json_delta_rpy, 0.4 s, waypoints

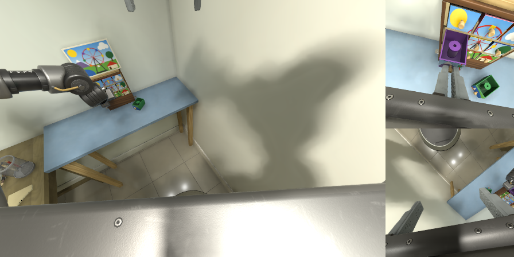R 441 31 570, 0 0 -100, 0 100 0, 110. L 655 432 146, 62 35 -70, 50 -87 0, 8. Base. Camera 121 -4 637, 55 -3 -84, -6 -100 0

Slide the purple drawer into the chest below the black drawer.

{"right": {"position": {"x": 0.0, "y": -0.1, "z": 0.0}}, "left": {"position": {"x": 11.7, "y": 6.3, "z": -0.5}, "rotation": {"roll": 0.0, "pitch": 0.0, "yaw": 0.1}, "grip": 0.05}, "base": {"forward": 0.1, "left": 0.0, "turn_left": 0.0}}
